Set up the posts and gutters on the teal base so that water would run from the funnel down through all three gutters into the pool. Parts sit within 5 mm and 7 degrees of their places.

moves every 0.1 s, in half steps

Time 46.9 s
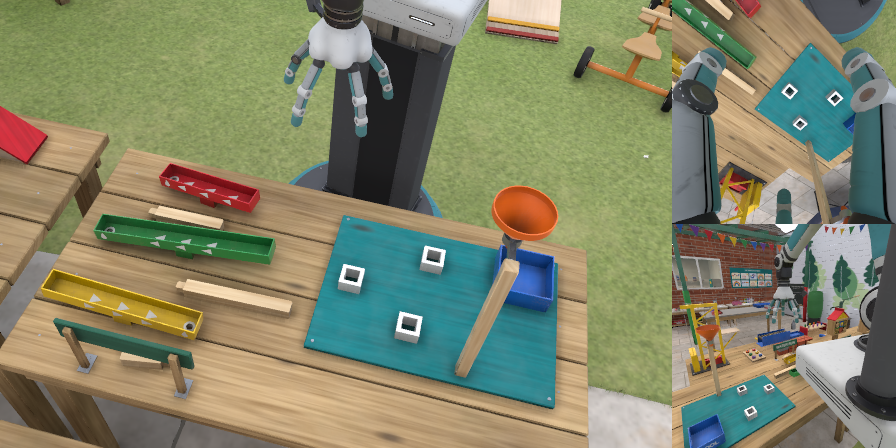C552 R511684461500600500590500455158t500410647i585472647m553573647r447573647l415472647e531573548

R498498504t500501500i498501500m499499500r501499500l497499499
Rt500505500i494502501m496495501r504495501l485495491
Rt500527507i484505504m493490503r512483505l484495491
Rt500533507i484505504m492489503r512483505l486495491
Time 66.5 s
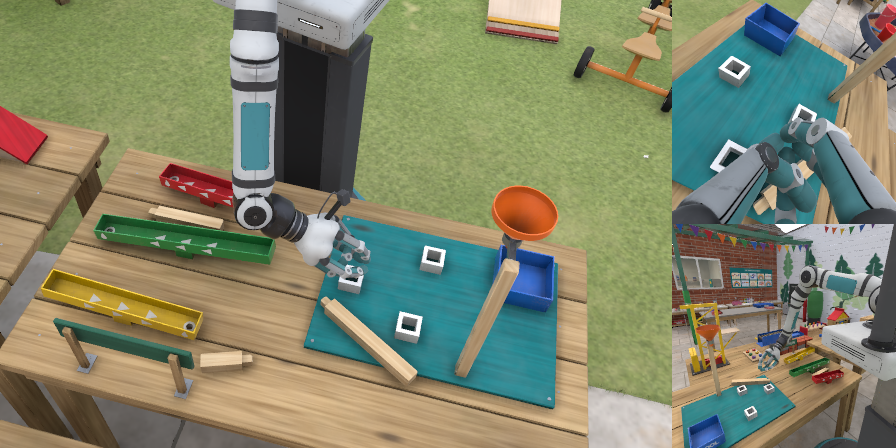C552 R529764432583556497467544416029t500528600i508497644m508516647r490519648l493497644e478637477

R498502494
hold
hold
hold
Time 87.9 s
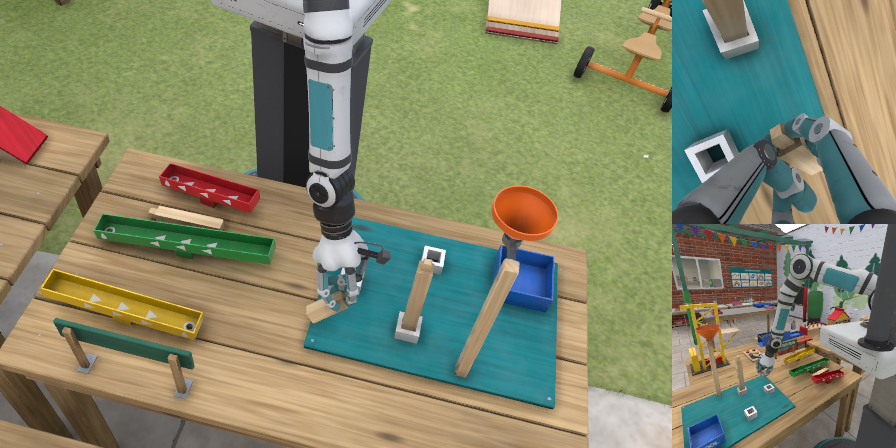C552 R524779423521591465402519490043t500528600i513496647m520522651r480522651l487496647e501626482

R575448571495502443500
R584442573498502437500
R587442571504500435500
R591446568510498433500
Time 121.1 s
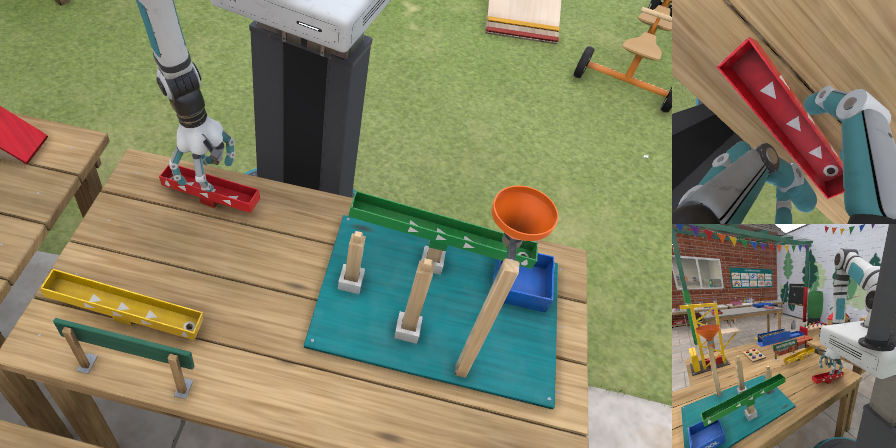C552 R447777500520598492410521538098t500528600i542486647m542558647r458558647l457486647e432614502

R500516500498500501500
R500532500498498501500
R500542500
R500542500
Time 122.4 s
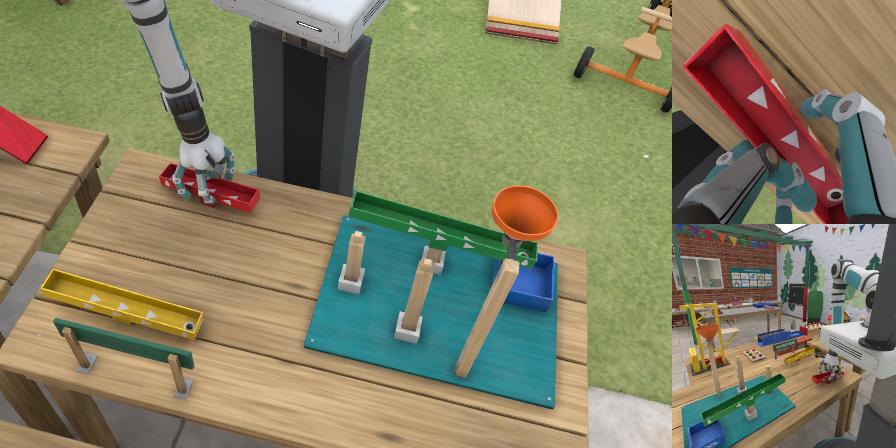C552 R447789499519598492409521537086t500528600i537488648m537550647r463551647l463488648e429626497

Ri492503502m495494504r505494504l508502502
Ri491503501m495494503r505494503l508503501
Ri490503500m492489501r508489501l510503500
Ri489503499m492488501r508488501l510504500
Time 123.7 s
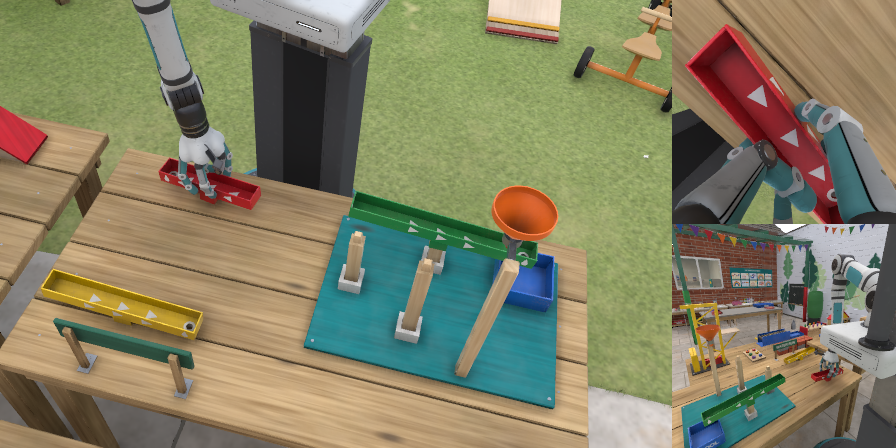C552 R448782498518598492410519538069t500528600i530489652m531538653r469539652l469489652e432620498

R541432439508520517500
R559436420508528519500
R569442417507536518500
R571446425503542516500
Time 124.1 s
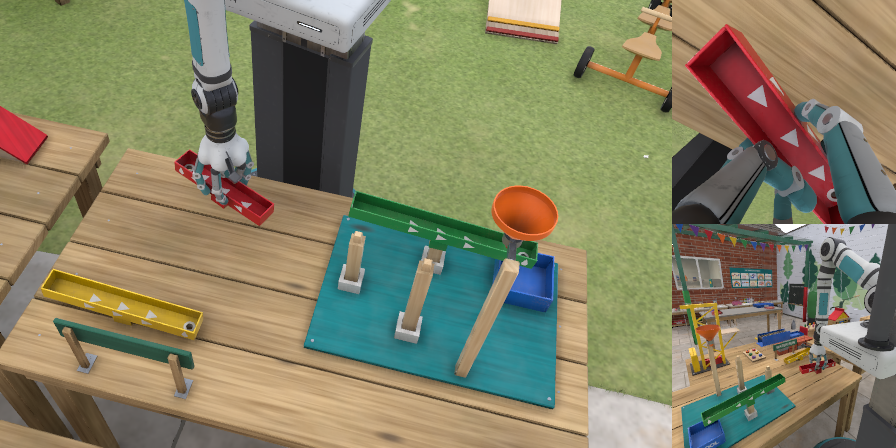C552 R460769481503600496419505559069t500528600i530489652m531538653r469539652l469489652e458606494

R570450434498544514500
R574452438496548511500
R579452439492554509500
R583452441491558507500
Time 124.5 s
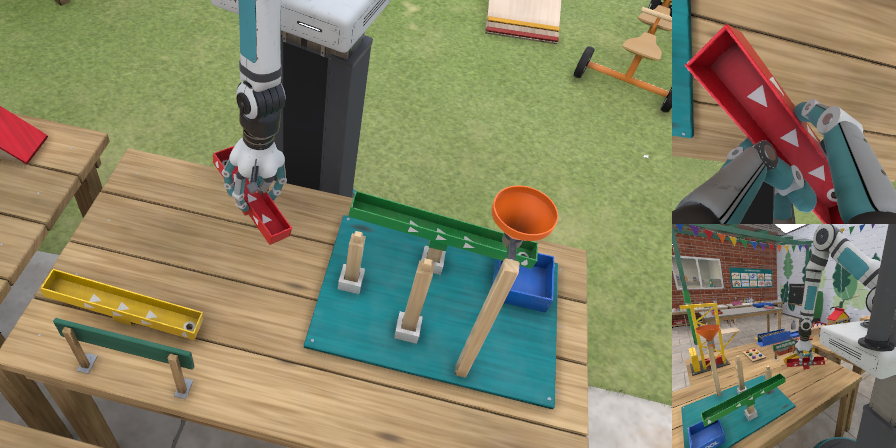C552 R476759467492599493446501584069t500528600i530489652m531538653r469539652l469489652e479598497

R587454443490560503500
R589454444489558499500
R590454446486556496500
R590456449487552493500
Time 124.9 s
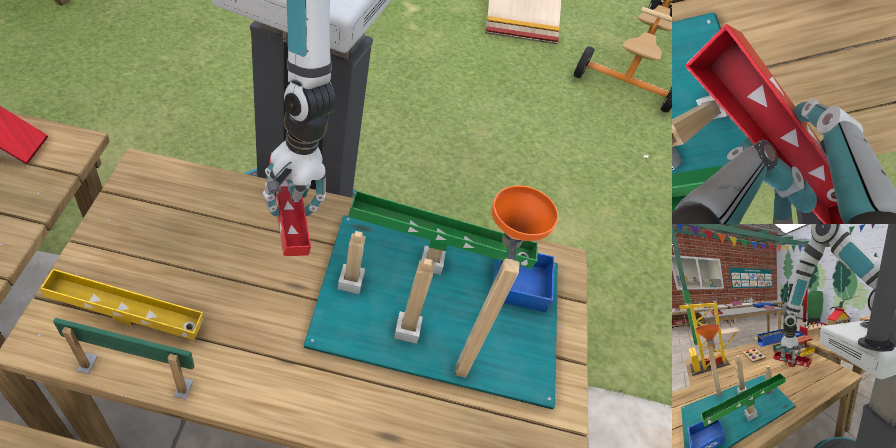C552 R495749454489599489485510598069t500528600i530489652m531538653r469539652l469489652e492594502

R591456450487546490500
R593454453487538490500
R593456459488532489500
R585464465491524489500
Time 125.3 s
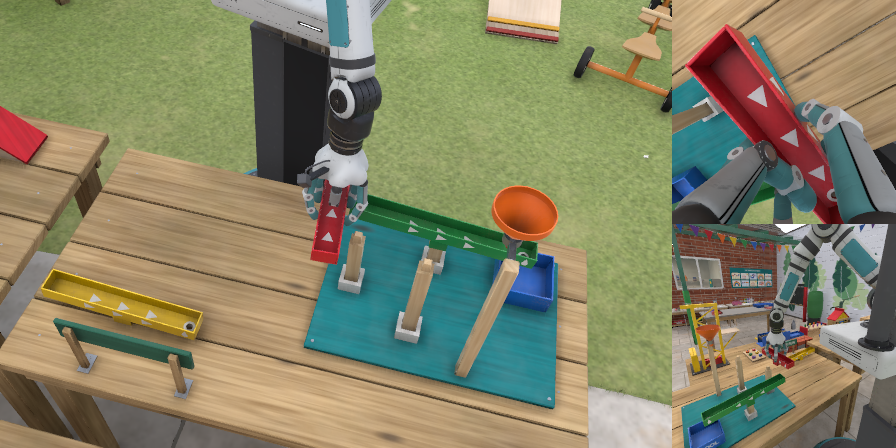C552 R515740444492598483514518597069t500528600i530489652m531538653r469539652l469489652e500592506

R572474471493518491500
R552490482494512492500
R532506489495506494500
R515510496498502497500
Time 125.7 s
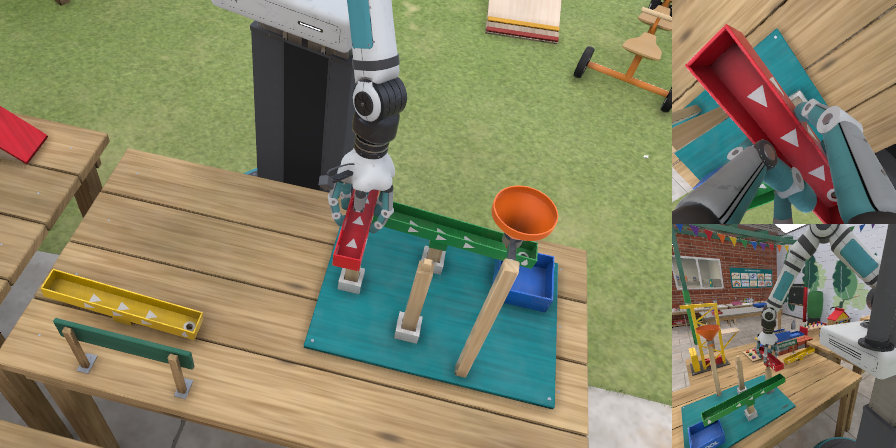C552 R526740440495598480522521595069t500528600i530489652m531538653r469539652l469489652e505594506

hold
hold
R500496503
hold
R499498506
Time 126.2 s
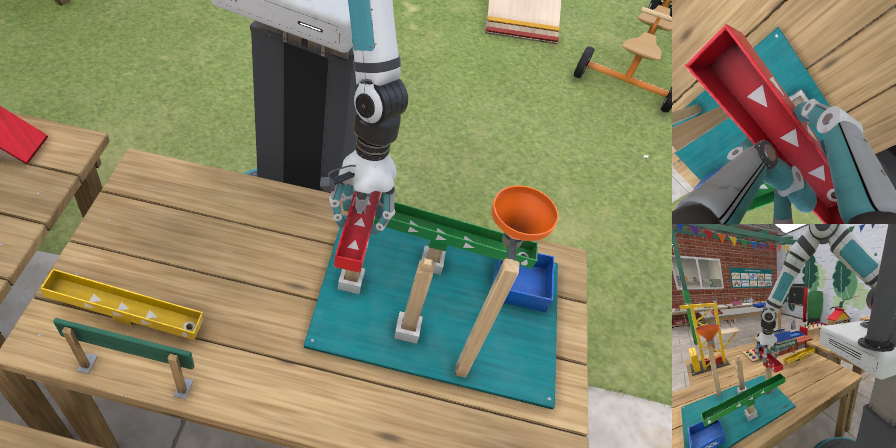C552 R526740440495598480522521595069t500528600i530489652m531538653r469539652l469489652e505594506

R499500508497500500500
R499500508496500501500
R499500506
R498506504
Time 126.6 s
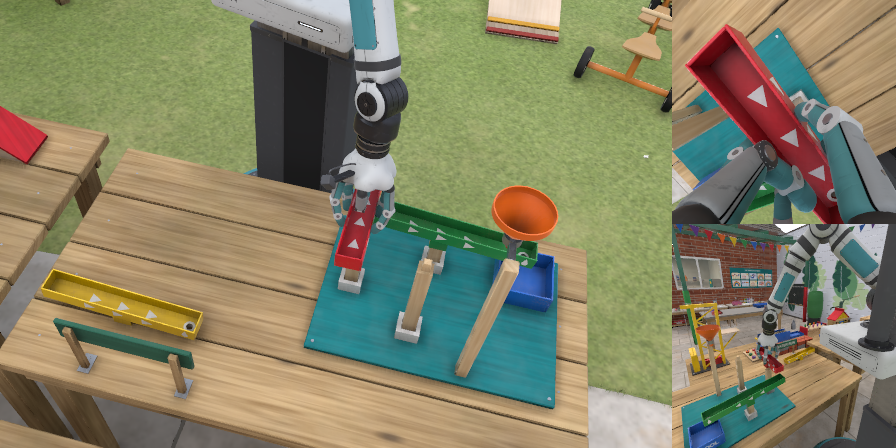C552 R526741441495597478522523595069t500528600i530489652m531538653r469539652l469489652e506594506

R500510503
R500514503
R500516503
R497516502
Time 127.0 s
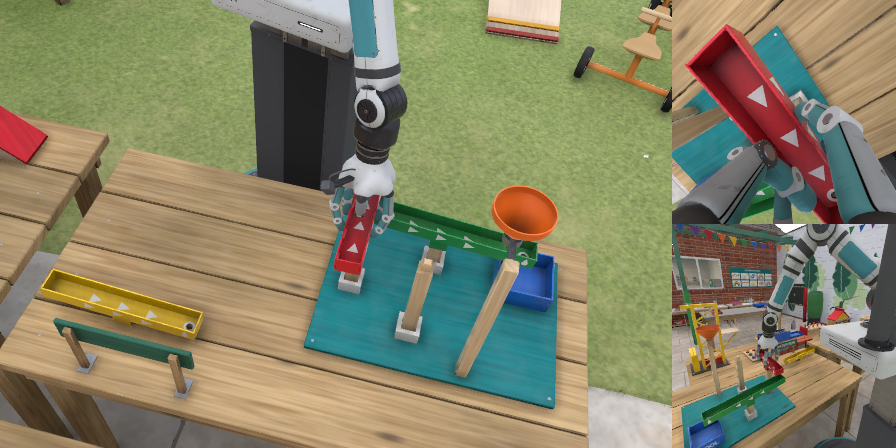C552 R526744441495597478522523595069t500528600i530489652m531538653r469539652l469489652e507596504

R498512501
R500508503
R498506504
R498502504
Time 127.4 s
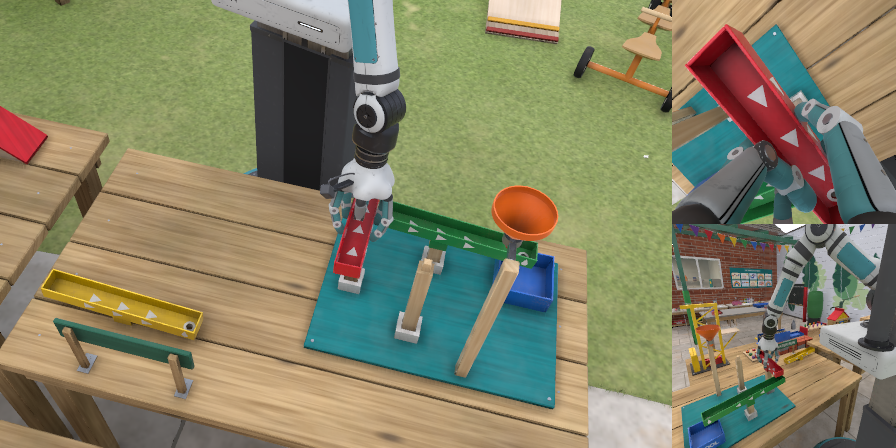C552 R526747441495597478522523595069t500528600i530489652m531538653r469539652l469489652e507598503

hold
R500498503
hold
Ri496502499m500502500r500502500l504501499
Ri508498499m512517499r488517499l492497499
Rm511518499r489518499
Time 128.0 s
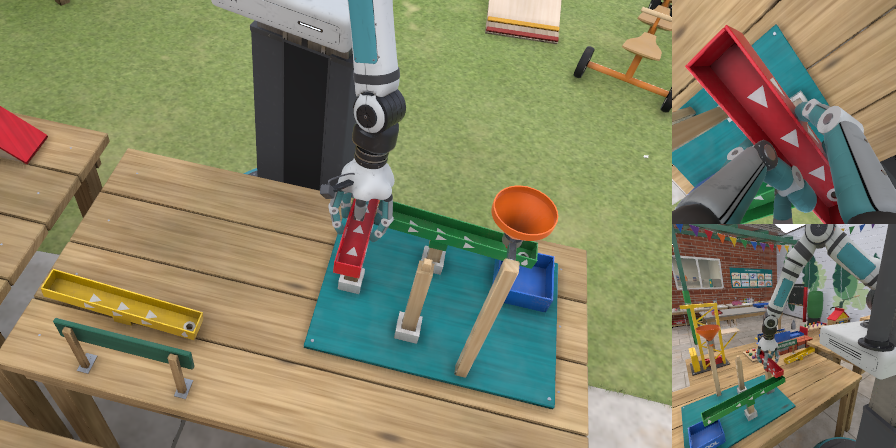C552 R526747441495597478522523595075t500528600i531490652m533542653r466543653l467489652e507598503

Ri508497499m511517498r489518498l492497499
Ri508497498m505509496r495509496l492498498
Ri508498498m504506496r497505496l493498498
Ri506498498m502504497r498503497l495499498
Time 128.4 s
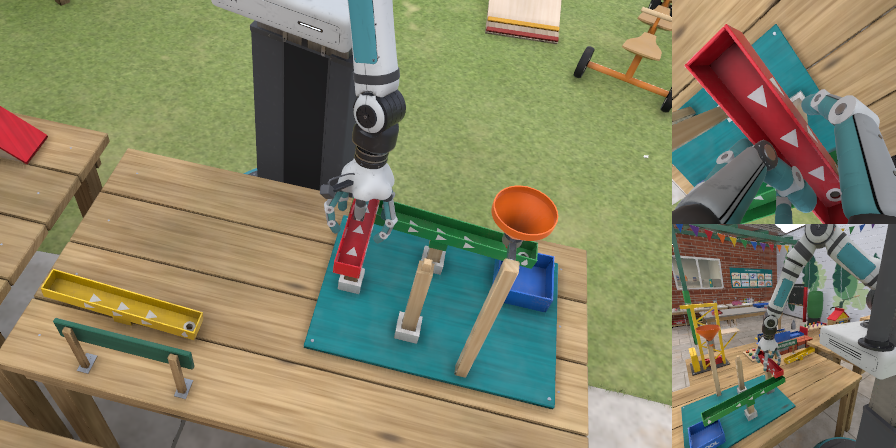C552 R526747441495597478522523595100t500528600i541486650m543558650r456559649l458486650e507598503

Ri502500497m500501498r501500498l499500497
Rm498499498r502498498
Rm498498499
Ri500500499m499499499
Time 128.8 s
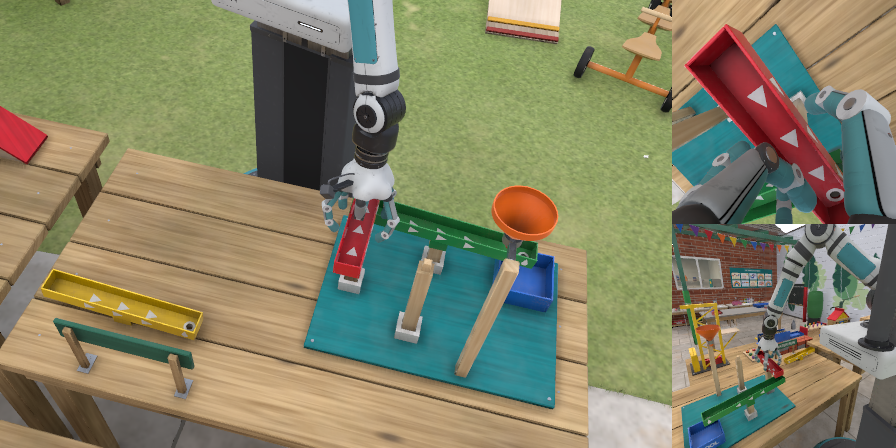C552 R526747441495597478522523595098t500528600i543486647m542558647r458558647l457486647e507598503

hold
hold
R500474503
R497448502498500501500t500500499
R487428503492492506500
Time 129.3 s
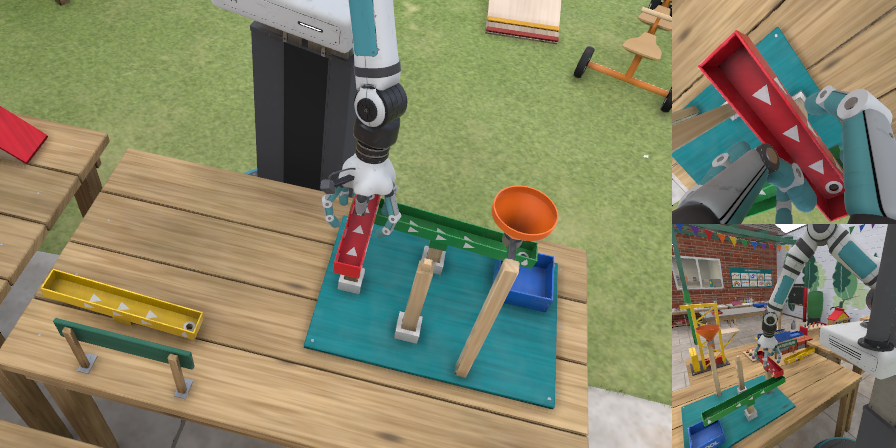C552 R526741441494597478522523595098t500528600i543486647m542558647r458558647l457486647e506595506

R468424502489480512500
R435448498487470516500
R404482492488462517500t500500501
R390512491491458515500
